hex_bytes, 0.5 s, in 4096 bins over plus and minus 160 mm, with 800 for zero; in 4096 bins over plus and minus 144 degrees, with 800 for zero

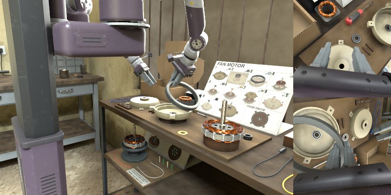R 128 169 978, -34 82 47, -49 -58 66, 14. L 35 213 1200, 62 76 -19, -28 -1 -96, 53. Base. Camera 352, 0 24 97, 100 -1 0

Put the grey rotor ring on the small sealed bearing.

8A89588677FE8197DCFEE7FB7FD7FE8008008006E5800800800
